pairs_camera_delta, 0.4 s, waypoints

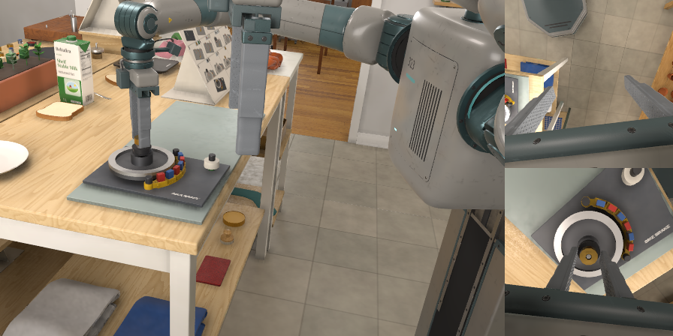R -252 -69 1121, -7 89 45, 48 43 -77, 42. L -11 -58 581, -7 89 45, 9 46 -88, 128. Base. Camera 565, 7 -89 -45

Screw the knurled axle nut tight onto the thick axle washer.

R: position x=+0 y=+0 z=+0 rotation rx=+0.2 ry=-1.5 rz=-0.3 grip=-40 | L: position x=+0 y=+0 z=+0 | base forward=+0 left=+0 turn_left=+0.0
